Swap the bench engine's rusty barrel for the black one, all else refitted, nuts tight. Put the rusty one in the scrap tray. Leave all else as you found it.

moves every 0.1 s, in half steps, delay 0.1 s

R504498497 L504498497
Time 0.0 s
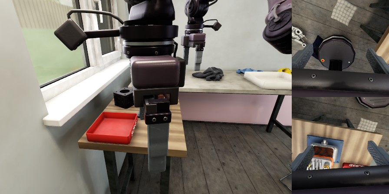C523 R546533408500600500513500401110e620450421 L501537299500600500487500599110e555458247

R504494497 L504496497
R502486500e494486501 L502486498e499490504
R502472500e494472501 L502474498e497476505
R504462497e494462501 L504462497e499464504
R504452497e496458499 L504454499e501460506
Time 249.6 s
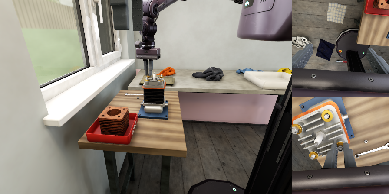C523 R502548437500600500419500559012e553448481 L494497323500600500514500599110e542416267

R504498499500614500500e501516504
R504498499500614502500
R504498499500614500500
R504498499500614500500e498512500
R504498499500614500500
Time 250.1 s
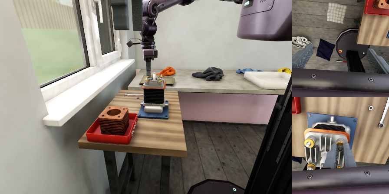C523 R502548438500600500515500599012e554452483 L494497323500600500514500599110e542416266

R504498497500614500500e495504497
R504498497500614500500e495496497
R504498497500614500500
R504498497500614500500e495504497
R504498497500614500500e495496497
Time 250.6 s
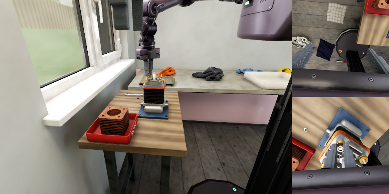C523 R502549438500600500595500532012e554453483 L494497323500600500514500599110e542416267

R504498497500614500500
R502498498500614500500e495504497
R502498498500614500500e495494497
R502498498500614502500
R502498498500614500500e498506500
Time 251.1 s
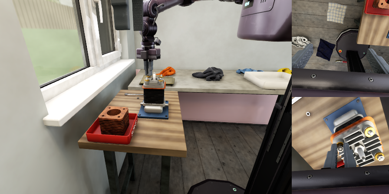C523 R502549438500600500572500431012e554454483 L494497323500600500514500599110e542416267

R502498498500614500500e495494497
R502498498500614500500e495494497
R500498498500616500500
R500498498500616500500
R500498498500588502510e500510502
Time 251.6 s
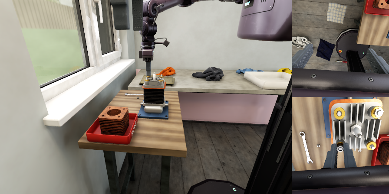C523 R502549438500600500471500404012e554455483 L494497323500600500514500599110e542416267

R500498500500542502508
hold
hold
R504500499
R504500499
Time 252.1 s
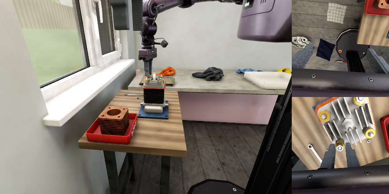C523 R502549437500600500454500411020e554455483 L494497323500600500514500599110e542416267

R504498499500474500500
R502498500500428500500
R502498500500396500500e493484493
R502500500500386500500
R502498500500384500500
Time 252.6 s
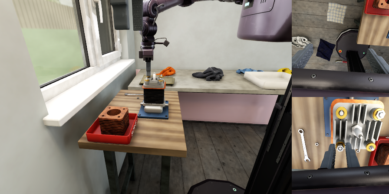C523 R502549438500600500532500405020e554453483 L494497323500600500514500599110e542416267

R504500499500386500500e493484493
R502498498500386500500
R502498500500384500500
R502500500500386500500e492484491
R502498500500386502500
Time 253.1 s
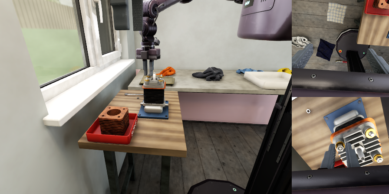C523 R502549437500600500596500474020e553449481 L494497323500600500514500599110e542416267

R502498500500386502500
R504498499502386500500e490478487
R502498500502386500500
R502498500500386500500e498498498
R502500500500386500500
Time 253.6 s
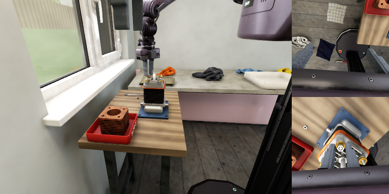C523 R502549437500600500568500574020e552445480 L494497323500600500514500599110e542416267

R502500502500386500500e498506500
R502498500500386500500
R504498499500386500500
R502498498500386500500e495502497
R502498500500386500500
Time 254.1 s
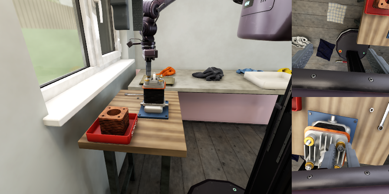C523 R502549437500600500467500594020e552444480 L494497323500600500514500599110e542416267

R502498500500384500500e498506500
R502498500500384500500
R504500501500386500500
R502498500500386500500e498500498
R502498500500412500480
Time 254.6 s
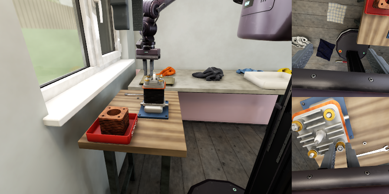C523 R502549437500600500401500513020e552444480 L494497323500600500514500599110e542416267

R502498500500458500500
hold
hold
hold
hold
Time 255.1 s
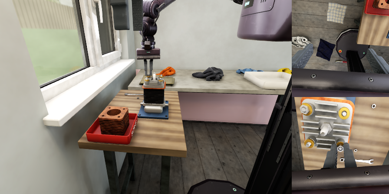C523 R502549437500600500400500495012e552444480 L494497323500600500514500599110e542416267

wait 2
R502500500500548500500
R502500500500598500500
R502500500500614500500
R502500500500614500500
R502500500500614502500
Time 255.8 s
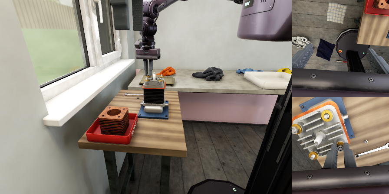C523 R502549437500600500420500559012e553449481 L494497323500600500514500599110e542416267

R504500499500614502500e498514500
R504500499500614500500
R504500499500614500500
R504500499500614500500
R504500499500614500500e498514500
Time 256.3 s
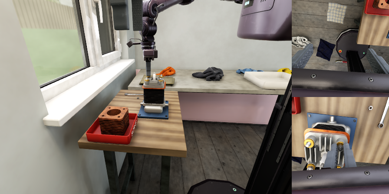C523 R502549438500600500515500599012e554453483 L494497323500600500514500599110e542416267

R504500497500614500500e495498497
R504500497500616500500e495496497
R504500497500614500500
R504500497500614500500e495498497
R504500497500614502500
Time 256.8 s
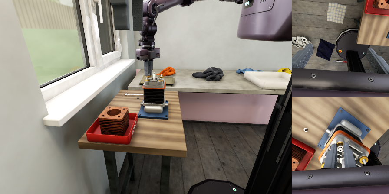C523 R502549438500600500595500532012e554453483 L494497323500600500514500599110e542416267

R502500498500614502500e495506497
R502500498498614500500e498496498
R502500498498614500500e498494498
R502500498500614500500
R502500498500616500500e495500497
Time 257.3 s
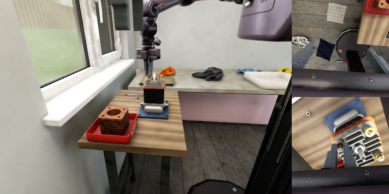C523 R502549438500600500572500431012e554454483 L494497323500600500514500599110e542416267

R502500498500614500500e495494497
R502500498500614500500
R502500498500614500500
R502500498500606502510e500512502
R502500500500566502508
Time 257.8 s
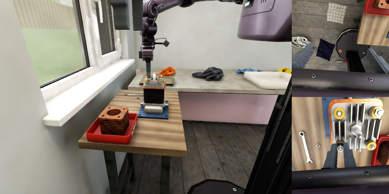C523 R502549438500600500473500404012e554455483 L494497323500600500514500599110e542416267

R502500500500522500500
R502500500500504500500
R500498500500492500500
R502498500500452500500
R502498500500408500500
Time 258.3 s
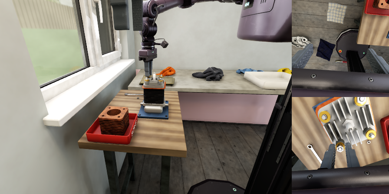C523 R502549437500600500461500408020e554455483 L494497323500600500514500599110e542416267

R502498500500388500500e491484491
R502498500500386500500
R502498500500386500500
R502498498500386500500e495484495
R502498498500386500500
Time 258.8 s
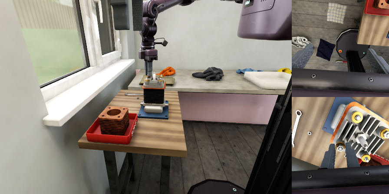C523 R502549437500600500561500420020e553451482 L494497323500600500514500599110e542416267

R502498500500386502500e492484491
R504498499500386500500
R504500499500386500500e490480487
R502500500500386500500
R502498500500386500500
